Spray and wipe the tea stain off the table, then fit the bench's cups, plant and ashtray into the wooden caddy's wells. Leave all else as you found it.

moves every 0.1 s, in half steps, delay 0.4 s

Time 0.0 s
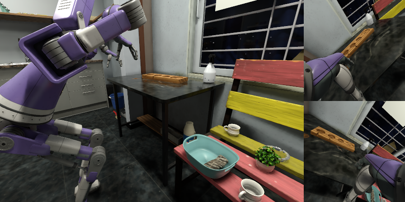C519 R460504486500600500591500542096t515488623i521606624m504606625r487607622e483460415 L418521565500600500409500458096t515512623i521394624m504394625r487393622e336516545

hold
B504498495
B515494482
B529489465
B542484450
B550480440
B553478437
B551479439
B543482447
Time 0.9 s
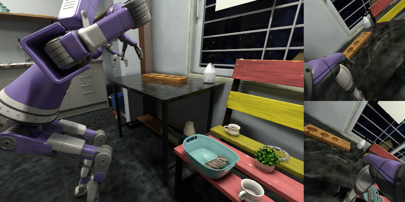C519 R472504480501600500594499535096t515488623i521606624m504606625r487607622e489460410 L436521562500600500406500465096t515512623i521394624m504394625r487393622e349516547

B532487461
B520492476
hold
hold
hold
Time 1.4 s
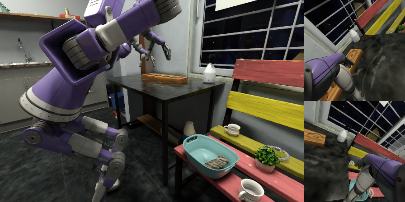C519 R512504457500600500599500514096t515488623i521606624m504606625r487607622e511460384 L494521545499600500401499486096t515512623i521394624m504394625r487393622e406516550

hold
hold
hold
hold
hold
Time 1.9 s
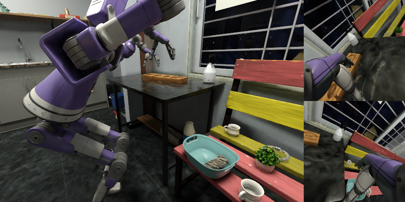C519 R514504454500600500599500512096t515488623i521606624m504606625r487607622e514460379 L499521542500600500401500488096t515512623i521394624m504394625r487393622e416516548

Le514518497
Le522530496
Le527532494
Le527528494
Le531530492
Le535534490
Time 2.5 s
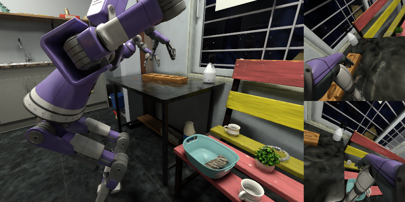C519 R515504454500600500599500511096t515488623i521606624m504606625r487607622e514460379 L500521542500600500401500489096t515512623i521394624m504394625r487393622e417518548

Le535532488
hold
hold
hold
hold
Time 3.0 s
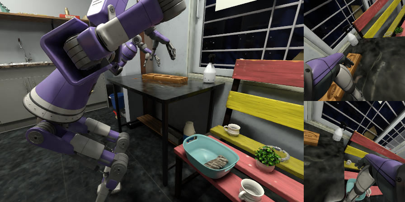C519 R515504454500600500599500511096t515488623i521606624m504606625r487607622e515460379 L500521542500600500401500488096t515512623i521394624m504394625r487393622e425527546

L520492499494492494500t500496501i500504501m500504500r500505500
L540482497489484485500t500490501i500510501m500510500r500510500e499480510
L550478496487480481500t500496501i500503501m500502500r500506500e499478510
L557478494485476479500t500483503i500509502m500506500r500506500
L563478494484474477500t500496500i500504500
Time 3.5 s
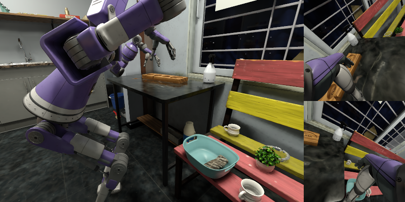C519 R515504454500600500599500511096t515488623i521606624m504606625r487607622e515460379 L500521542501600499401501488096t515512623i521394624m504394625r487393622e428529545

L565480495484476477500t500498499i500502499r500504500
L565480495484476477500i500499498m500503500e526498502
L563482492484474475500t500494500i500502500m500504500r500501500e528506498
L565486493484474475500t500501500i500501500m500501500
L567488491482474477500t500501500
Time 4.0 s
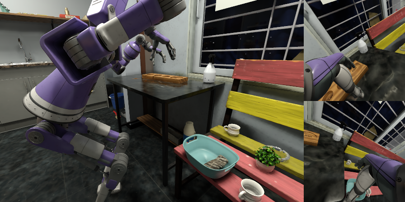C519 R515504454500600500599500511096t515488623i521606624m504606625r487607622e515460379 L516515540520597488407515466078t515498626i521407627m504403625r488404622e430524548

L567488493484476477500m500499500
L565488493484476477500
L565490493484474477500t500501500
L567490493484474475500
L567490491484474475500
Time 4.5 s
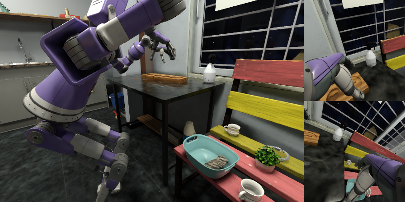C519 R515504454500600500599500511096t515488623i521606624m504606625r487607622e515460379 L535510538544588481423526442079t515500625i521406625m504406625r488405622e437522548

L567490491484476477500
L567490491484476477500
L567490491484474477500
L565490491484474477500
L565492491484474477500
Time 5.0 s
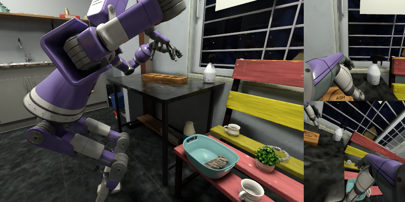C519 R515504454500600500599500511096t515488623i521606624m504606625r487607622e514460379 L554507536566573482445531422080t515501625i521406625m504406625r488405622e449526545

L565498489484476477500
L567504489484476477500
L565512491486474477500
L561518490485474479500e546514441
L555522490485478481500
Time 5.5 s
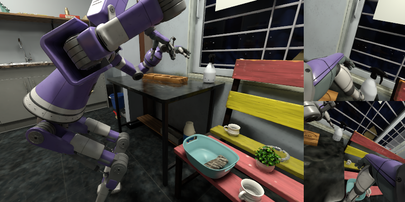C519 R515504454500600500599500511096t515488623i521606624m504606625r487607622e514460379 L573504534583554490472526408080t515501625i521406625m504406625r488405622e469534533

L543522493489482483500
L522514496495490490500
L506506498
L500502502
hold
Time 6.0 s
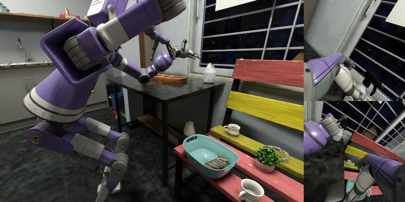C519 R515504454500600500599500511096t515488623i521606624m504606625r487607622e514460379 L590507532593536503497515401080t515501625i521406625m504406625r488405622e483538516

hold
hold
hold
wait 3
L498500500
hold
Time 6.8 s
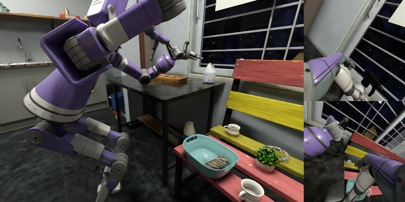C519 R515504454500600500599500511096t515488623i521606624m504606625r487607622e515460379 L592508532594534505500514401080t515501625i521406625m504406625r488405622e485539513

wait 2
L522508502
L548518503498504500500
L564524503
L568526503500502500500
L558522500
L548516499e527472484
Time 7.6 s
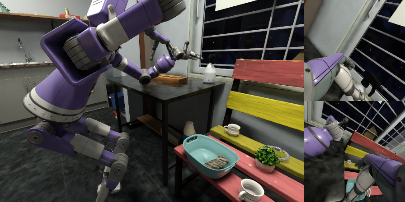C519 R515504454500600500599500511096t515488623i521606624m504606625r487607622e515460379 L593509532594534505500514401080t515501625i521406625m504406625r488405622e486539512

L540514499e523472488
L534512500
L520506499
hold
L500500500
